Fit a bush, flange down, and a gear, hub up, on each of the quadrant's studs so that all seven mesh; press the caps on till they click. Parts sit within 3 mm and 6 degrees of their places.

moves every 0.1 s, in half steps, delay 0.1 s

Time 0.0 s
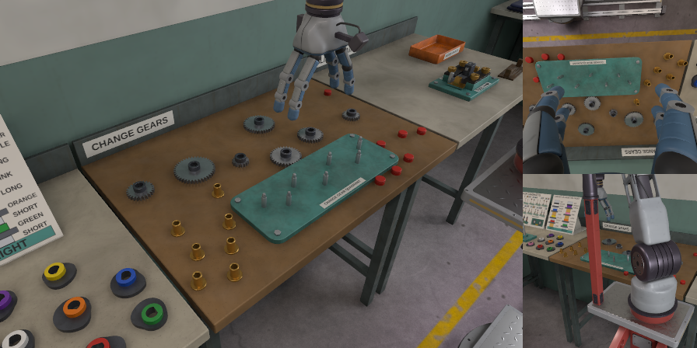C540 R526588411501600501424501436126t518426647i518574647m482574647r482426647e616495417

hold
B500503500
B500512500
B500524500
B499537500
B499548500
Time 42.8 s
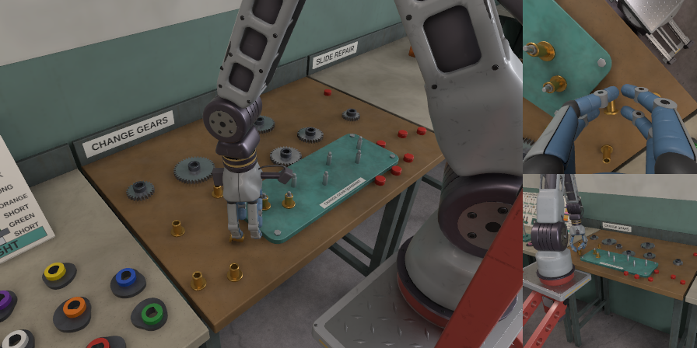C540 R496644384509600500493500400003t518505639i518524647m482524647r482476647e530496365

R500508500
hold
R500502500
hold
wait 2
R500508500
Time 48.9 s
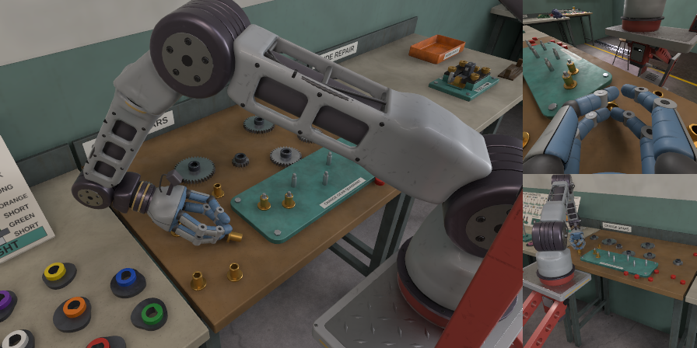C540 R483646385592538494493500400003t518505639i518524647m482509643r482491643e483549371

Rm500505501r500495501
Rm500505501r500495501
Rm500505501r500495501
Rm500505501r500495501
Rm500505501r500495501
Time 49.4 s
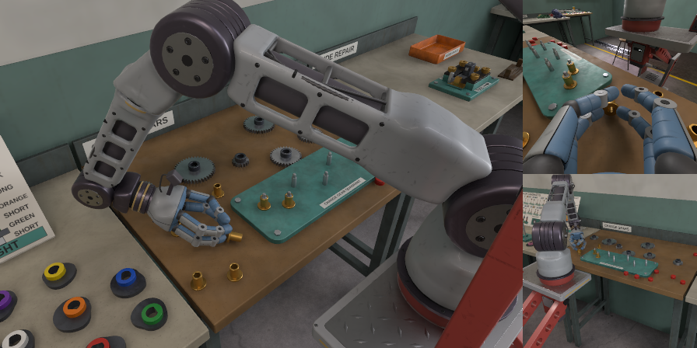C540 R483646385592538494493500400003t518505639i518524647m482518646r482482646e483549371

Rm500505500r500495500
hold
hold
hold
R503492499501500506500
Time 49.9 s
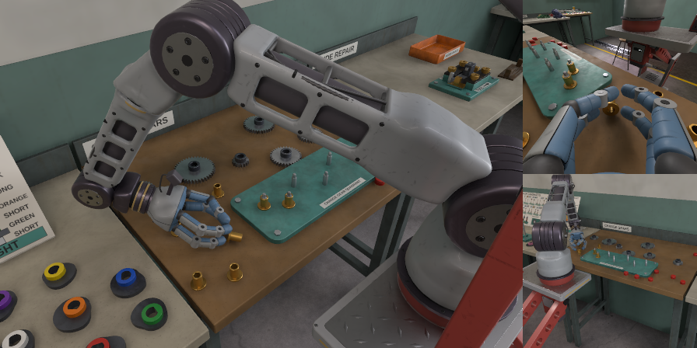C540 R483646385592538494493500400003t518505639i518524647m482524646r482476646e483549371

R503486499501500513500
R506484499502500518500
R507490500501500520500
R508490498502500526500
R508492498501500530500
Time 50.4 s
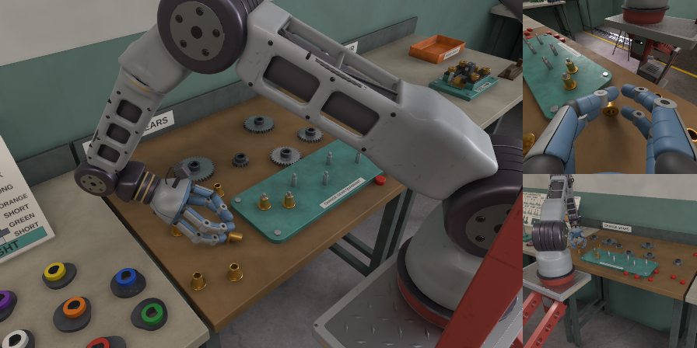C540 R484643385587549494493500400003t518505639i518524647m482524646r482475646e487541371

R510492500502500533500
R513496499502500533500
R514496497503502536500
R514498497504502537500
R516498498503500538500
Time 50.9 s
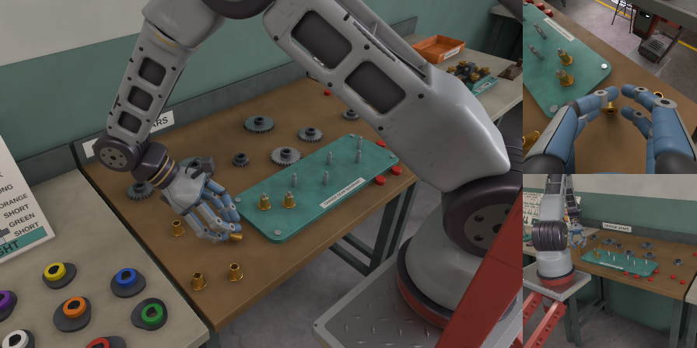C540 R487643385568573495493500400003t518505639i518524647m482524646r482475646e498524369

R516500498503500538500
R517500500503500538500
R517502500503502538500
R517502497503500536500
R516504498504500534500
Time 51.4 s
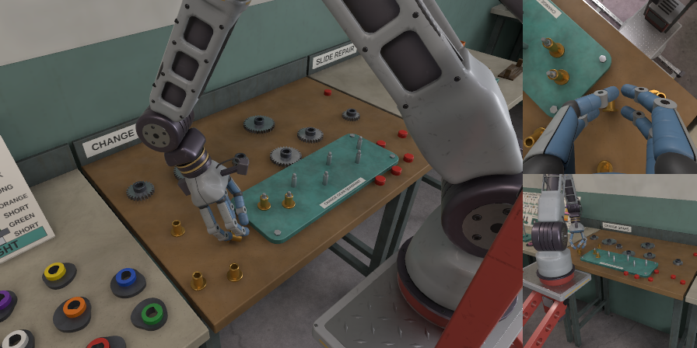C540 R490644385540591497492500400003t518505639i518524647m482524646r482475646e512509367

R516506498502500533500
R516506498501502530500
R513506499503502528500
R510506500503500524500
R508506498501500520500
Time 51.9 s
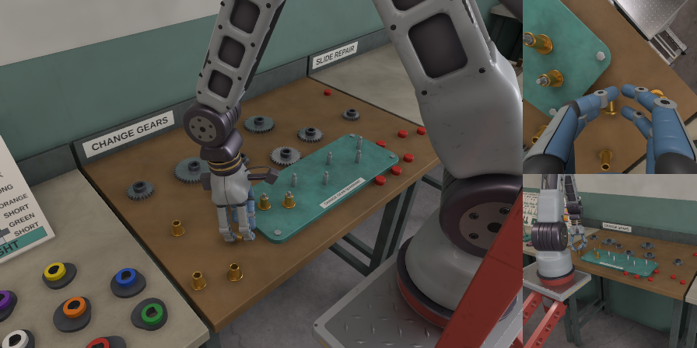C540 R493645384514599499492500400003t518505639i518524647m482524646r482475646e524500366

R507506500502500516500
hold
R501502498501500503500
hold
R500500500
hold
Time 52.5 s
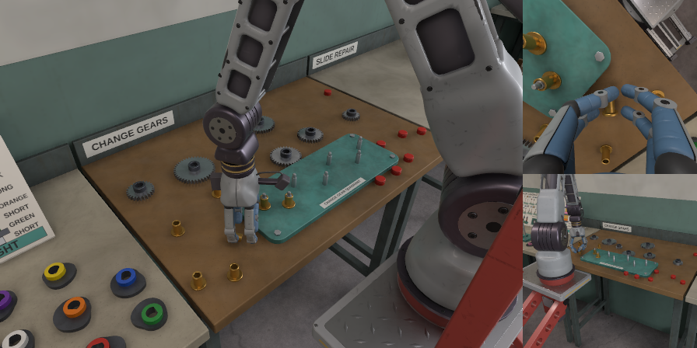C540 R494646384505600500492500400003t518505639i518524647m482524646r482475646e527498366

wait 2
R500510500
R499520502
R499526502
R500522500
R500518500
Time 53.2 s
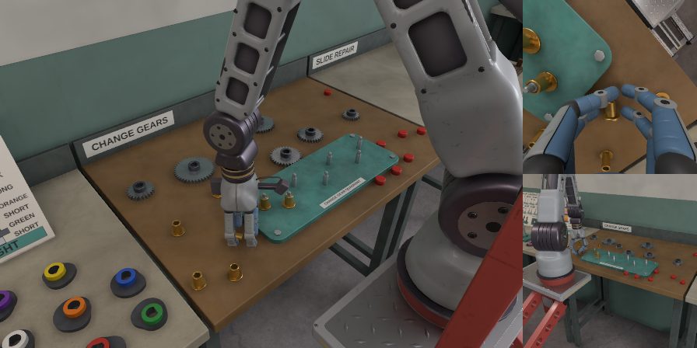C540 R494650384506600500492500400003t518505639i518524647m482524646r482475646e525500368

R500514500
R500508500
R500506500
R500502500
hold
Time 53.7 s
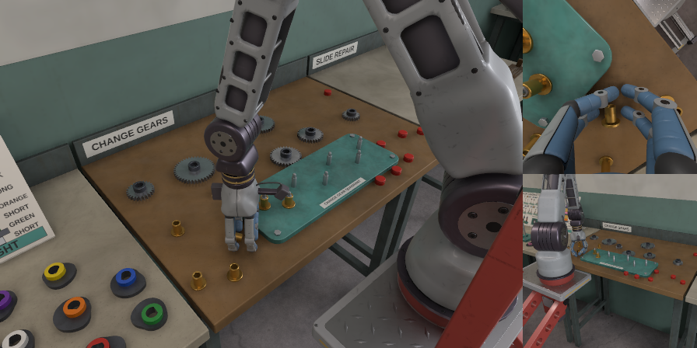C540 R494653384506600500492500400003t518505639i518524647m482524646r482475646e522502369

hold
Rm500497501r500503501
Rm500498501r500507499
Rm500496500r500507498
Rm500493498r500507498
Rr500507498
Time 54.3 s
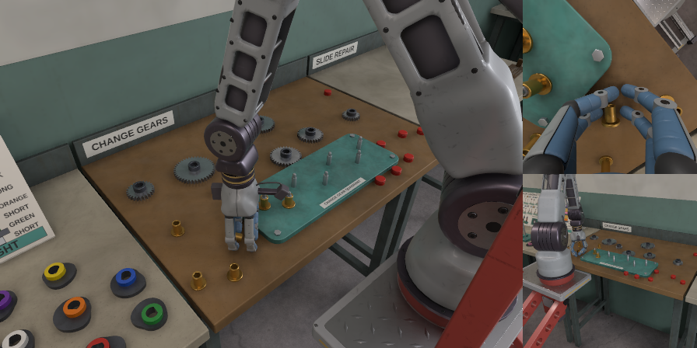C540 R494653384505600500492500400003t518505639i518524647m482522647r482482645e522502369

Rr500507498
Rr500506498
Rm500498500r500507498
Rm500496499r500507498
Rr500505498
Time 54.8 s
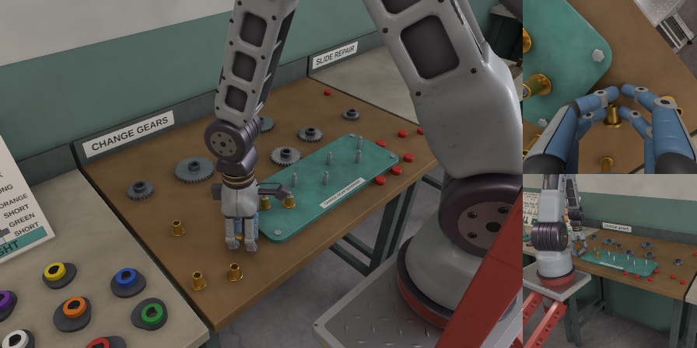C540 R494653384505600500492500400003t518505639i518524647m482519646r482488644e522502369

Rm500494498
hold
hold
R500494500
R500490500
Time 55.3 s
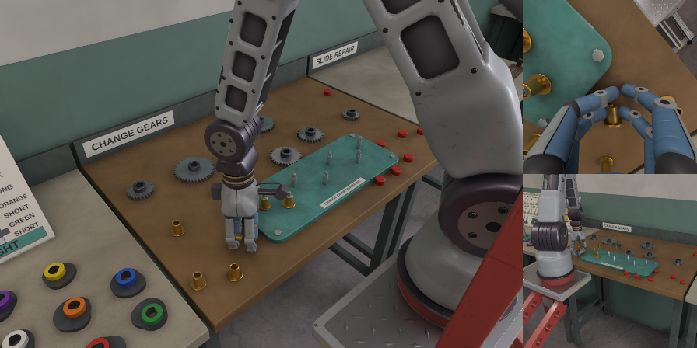C540 R494653384506600500492500400003t518505639i518524647m482518646r482489644e522502369

R500484500
R500480500
R500478500
R500480500
R500486500
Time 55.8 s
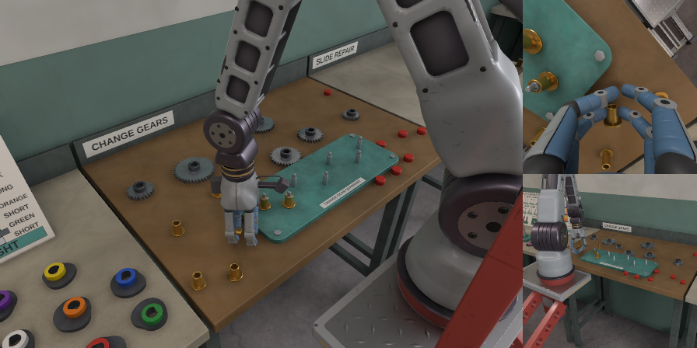C540 R494648384505600500492500400003t518505639i518524647m482518646r482489644e525500368

R500492500
hold
hold
R497498501499500494500
R496498499498500489500
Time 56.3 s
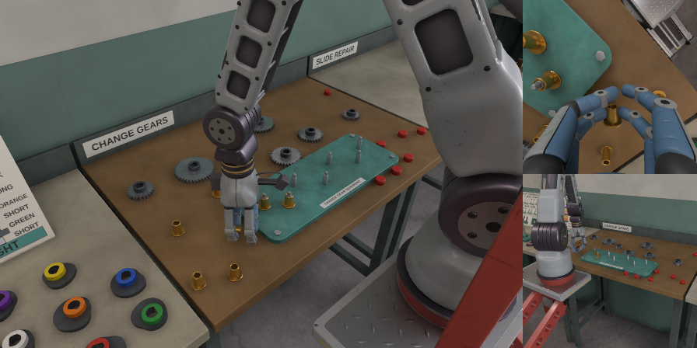C540 R494647384506600500492500400003t518505639i518524647m482518646r482489644e527499367

R493496500500500483500
R493496500499500480500
R492496502498500474500
R489498502497500472500
R487496501497500469500
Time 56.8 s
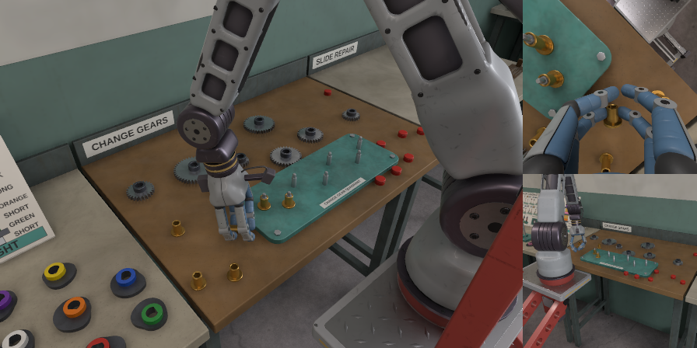C540 R492646384523597498492500400003t518505639i518524647m482518646r482489644e522502367

R487498501497500469500
R484498502496500466500
R484498502497500464500
R484498502496500463500
R484500502496500463500
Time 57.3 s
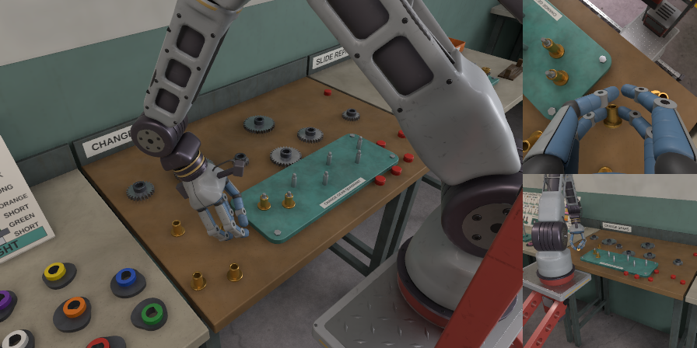C540 R490645385551586496492500400003t518505639i518524647m482518646r482489644e510511368

R484502502496500463500
R484502502497500464500
R484502502497500464500
R484504502496500466500
R487504501497500469500
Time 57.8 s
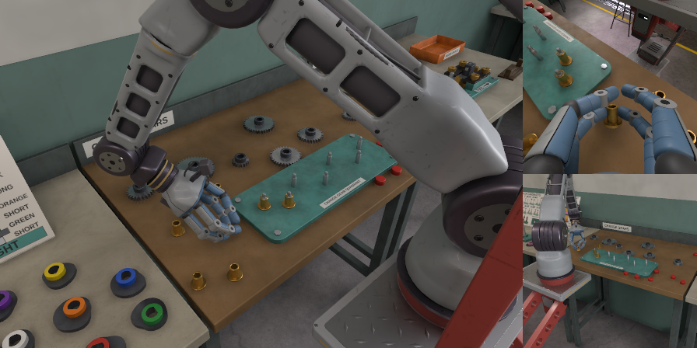C540 R486644385575566494492500400003t518505639i518524647m482518646r482489644e496527370

R489504502499500470500
R489506502499500473500
R489506502497500476500
R493506500498500482500
R493506500498500484500
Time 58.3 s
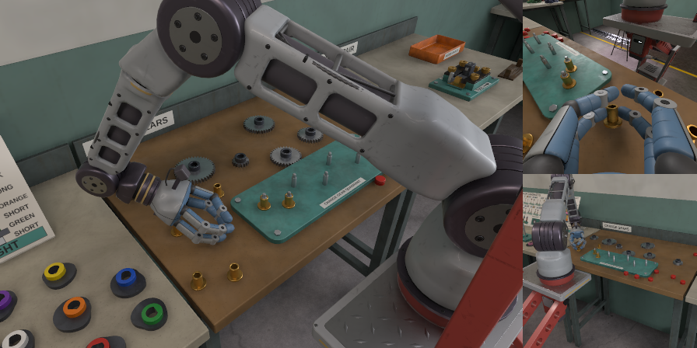C540 R483645386589546492491500400003t518505639i518524647m482518646r482489644e486542372

R497508501
R499510502
R500506500
hold
hold
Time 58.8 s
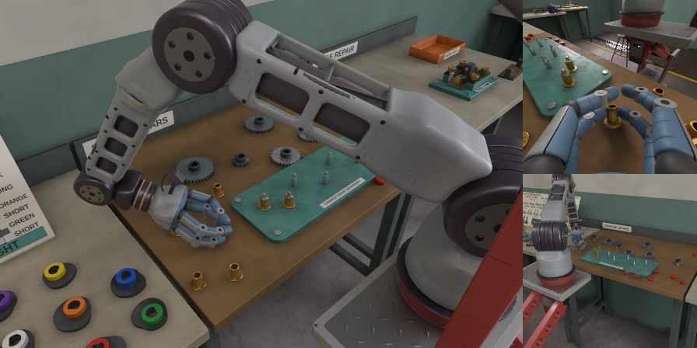C540 R483647386591541492491500400003t518505639i518524647m482518646r482489643e484548372

R500502500
hold
hold
Rm500503500r500497500
Rm500503499r500497499
